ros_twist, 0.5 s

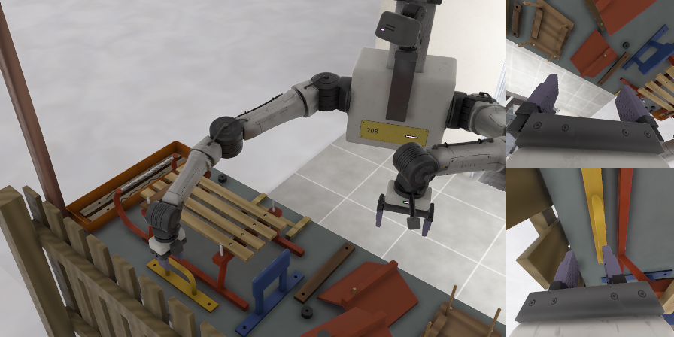R 629 -555 142, 0 0 -100, -92 38 0, 40. L 599 63 436, 0 0 -100, 0 -100 0, 94. Base. Camera 1547 21 1298, -75 -26 -62, -31 95 -2

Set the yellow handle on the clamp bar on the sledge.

right_twist: {linear: {x: -0.027, y: 0.008, z: -0.031}, angular: {x: 0.00, y: 0.00, z: 0.00}}
right_gripper: {position: 0.040}
left_twist: {linear: {x: 0.000, y: 0.000, z: 0.000}, angular: {x: 0.00, y: 0.00, z: 0.00}}
left_gripper: {position: 0.094}
cmd_vel: {linear: {x: 0.000, y: 0.000}, angular: {z: 0.000}}
